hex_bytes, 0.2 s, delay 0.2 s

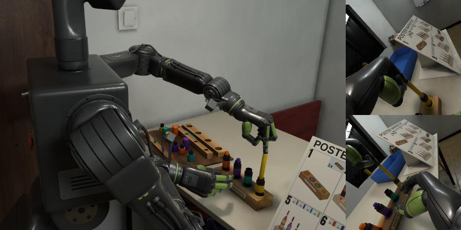R 160 559 961, 76 28 59, 61 1 -79, 32, tips 15 23 124, 23 70 126, 6 71 126, -10 40 66, -21 39 60. L 270 464 947, 28 93 -22, -82 35 44, 0, tips 21 -44 80, 17 -49 125, 6 -44 74, -10 -40 66, -23 -38 60. Base. Camera 1405, 1 36 93, 100 -2 0

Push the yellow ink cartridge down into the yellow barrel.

800800800800800800A9D80080080080080080080080080080080080080080080080E81680B800800800FFF8008008008018147FC800800800800800800800800800800800800
